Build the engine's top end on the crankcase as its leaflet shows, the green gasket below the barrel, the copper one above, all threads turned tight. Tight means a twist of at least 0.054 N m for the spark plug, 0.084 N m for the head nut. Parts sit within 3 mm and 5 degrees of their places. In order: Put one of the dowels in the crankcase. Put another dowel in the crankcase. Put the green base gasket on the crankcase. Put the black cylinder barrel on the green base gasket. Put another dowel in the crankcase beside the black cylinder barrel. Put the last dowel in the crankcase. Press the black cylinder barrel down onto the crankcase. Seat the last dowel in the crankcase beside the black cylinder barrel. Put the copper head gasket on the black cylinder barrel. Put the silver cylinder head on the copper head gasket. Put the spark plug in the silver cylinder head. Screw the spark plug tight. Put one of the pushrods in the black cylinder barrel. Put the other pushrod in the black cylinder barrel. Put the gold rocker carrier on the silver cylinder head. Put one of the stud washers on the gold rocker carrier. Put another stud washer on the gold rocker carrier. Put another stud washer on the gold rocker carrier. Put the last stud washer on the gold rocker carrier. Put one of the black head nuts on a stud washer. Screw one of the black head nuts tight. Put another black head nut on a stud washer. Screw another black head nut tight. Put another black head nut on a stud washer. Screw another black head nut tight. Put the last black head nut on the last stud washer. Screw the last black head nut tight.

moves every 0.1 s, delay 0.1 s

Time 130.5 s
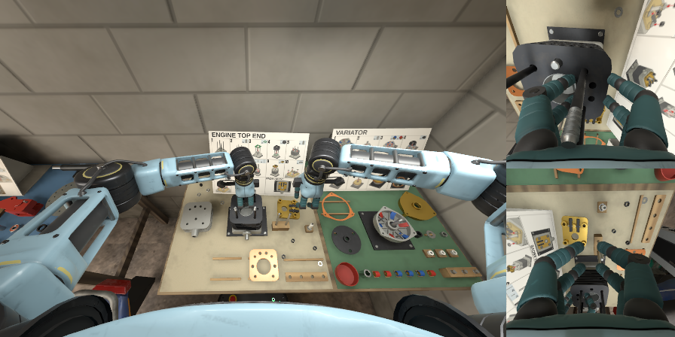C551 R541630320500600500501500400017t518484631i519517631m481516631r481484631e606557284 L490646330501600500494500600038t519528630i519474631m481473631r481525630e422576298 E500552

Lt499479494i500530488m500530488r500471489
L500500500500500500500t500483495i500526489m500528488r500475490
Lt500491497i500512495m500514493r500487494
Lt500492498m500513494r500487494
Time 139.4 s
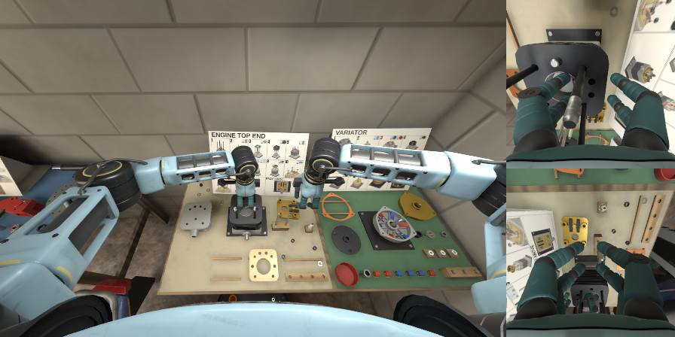C551 R541630320500600500501500400017t518484631i519517631m481516631r481484631e606557284 L491645330499600501499499600054t519535631i519464632m481465631r481535631e422575299 E500552

L499500498t500503500i500497500m500497500r500503500
L500501497499500499500
L500503497
L500506497
L499508498
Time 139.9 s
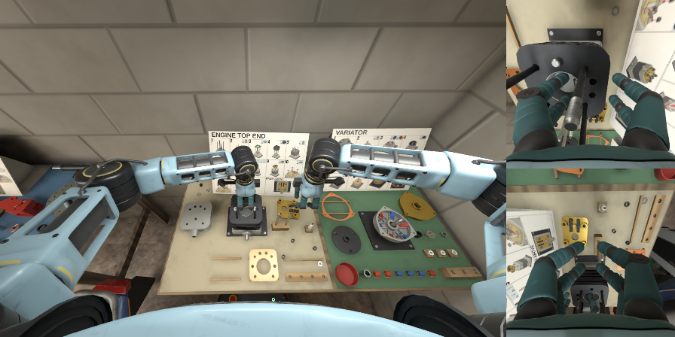C551 R541630320500600500501500400017t518484631i519517631m481516631r481484631e606557284 L491645330500600500499500600059t519538631i519462631m481463631r481537631e422575298 E500552

L499509498
L499508499
hold
hold
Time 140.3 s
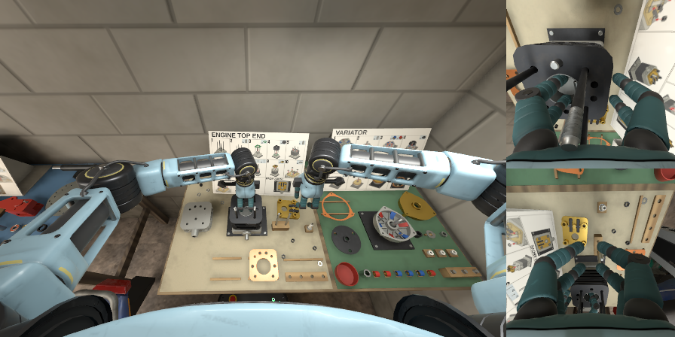C551 R541630320500600500501500400017t518484631i519517631m481516631r481484631e606557284 L491647329500600499499501600060t519538631i519461631m481462631r481537631e423576298 E500552

hold
hold
hold
L500499499t500498500i500503500m500503500r500497500
Lt500492499i500511499m500511499r500489499
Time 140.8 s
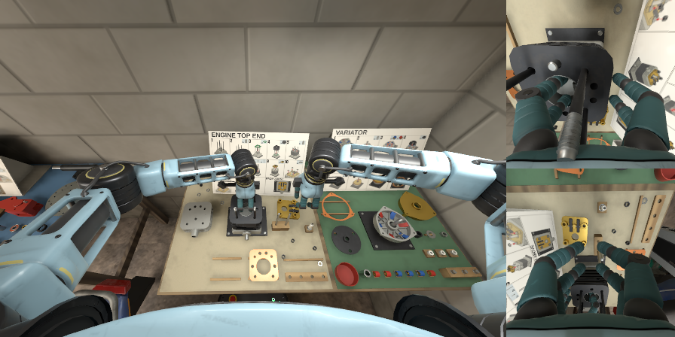C551 R541630320500600500501500400017t518484631i519517631m481516631r481484631e606557284 L491648329500600500499500600060t519538631i519461631m481462631r481537631e423577298 E500552

L500499500t500492500i500509500m500509500r500492500
Lt500498500i500502500m500503500r500498500
Lt500492499i500510498m500510498r500489498
Lt500486497i500520495m500520495r500479495
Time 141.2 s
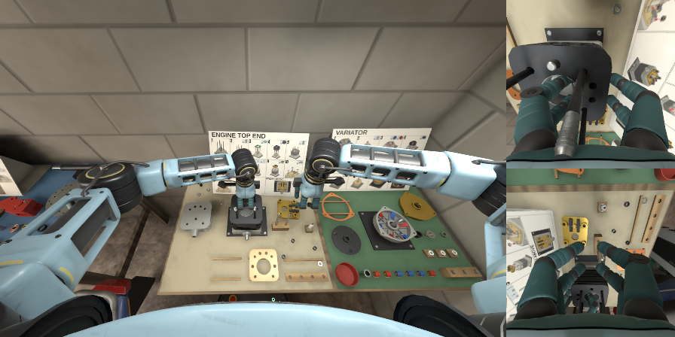C551 R541630320500600500501500400017t518484631i519517631m481516631r481484631e606557284 L491648330500600500499500600048t519532631i519468631m481469631r481532631e423577298 E500552

Lt500496500i500505500m500504500r500496500
Li500502500m500502500r500498500
Lt500492499i500512498m500512498r500488498
Lt500484496i500522493m500523493r500477493
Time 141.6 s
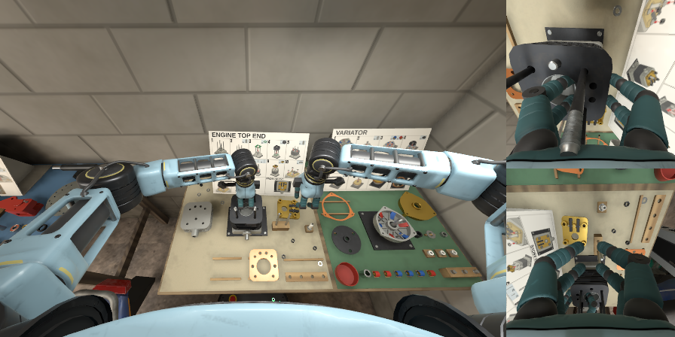C551 R541630320500600500501500400017t518484631i519517631m481516631r481484631e606557284 L491648330500600501497499600042t518530631i519472631m481471631r481529631e423577298 E500552

Lt500482495i500525492m500526492r500474492
hold
Li500524492m500525492r500475492
L501500498497505500500t501483496
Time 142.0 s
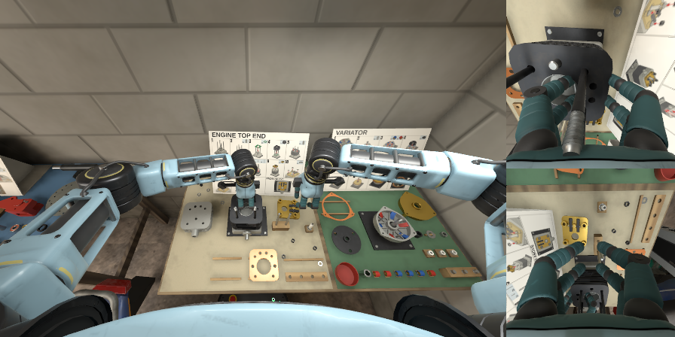C551 R541630320500600500501500400017t518484631i519517631m481516631r481484631e606557284 L491647330500600502494498600037t518528630i519475631m481473631r481526630e423577298 E500552

L501500498496505500500
L501499499495505500500
L501499499495504500500
L501498499
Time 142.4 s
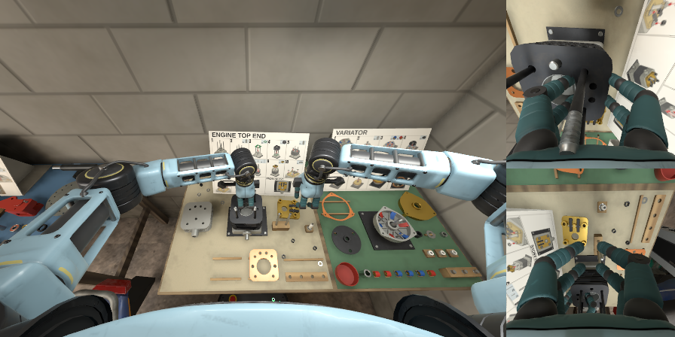C551 R541630320500600500501500400017t518484631i519517631m481516631r481484631e606557284 L491647330501600499495501600037t519528630i519475631m481474631r481526630e423577298 E500552

hold
L501498498m500525491
Li500525491
L501499498498504501500
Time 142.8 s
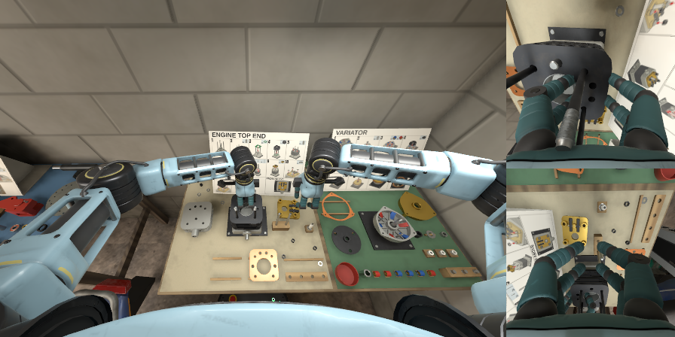C551 R541630320500600500501500400017t518484631i519517631m481516631r481484631e606557284 L491647330501600497496503600038t519528630i519474631m481474631r481526630e423576298 E500552

hold
hold
hold
Li500524491r500476492
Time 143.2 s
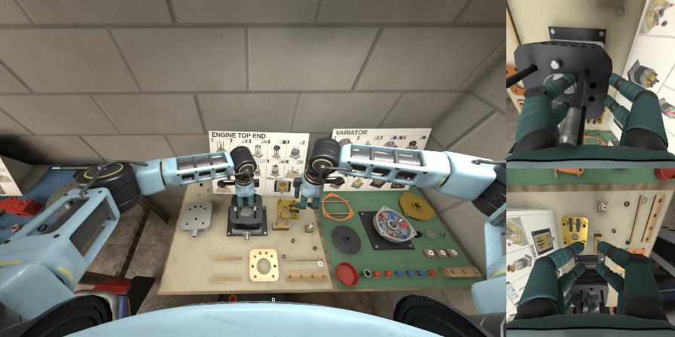C551 R541630320500600500501500400017t518484631i519517631m481516631r481484631e606557284 L491647330501600498495502600038t519529630i519474631m481474631r481526630e423576298 E500552

Lt499488498i500516495m500516496r500483496
Lt499500500i500501499m500500499r500499500
Lt499508501i500489501m500489501r500510501
Lt499509500i500488500m500488500r500512500
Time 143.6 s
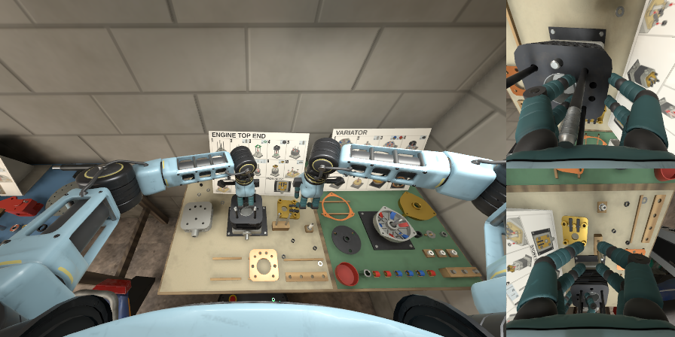C551 R541630320500600500501500400017t518484631i519517631m481516631r481484631e606557284 L491647330501600498495503600040t519530631i519473631m481473631r481528630e423576298 E500552

Lt500507500i500489500r500509500
Lt500503500i500494500m500494500
Lm500498500r500501500
hold
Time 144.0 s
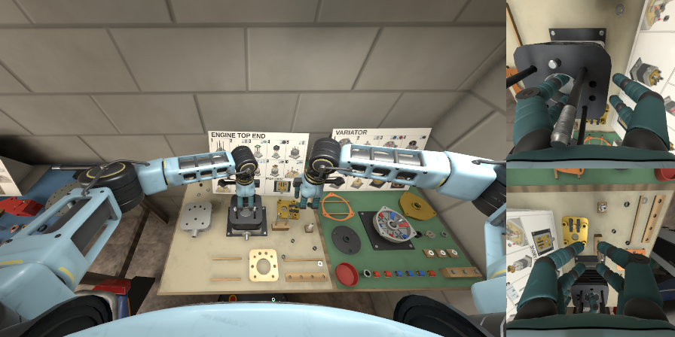C551 R541630320500600500501500400017t518484631i519517631m481516631r481484631e606557284 L491647329500600496499504600059t518538631i519463631m481463631r481538631e424576298 E500552

L500500498502500500500
L500502498504500500500
L500505498
L500506498
L500506498
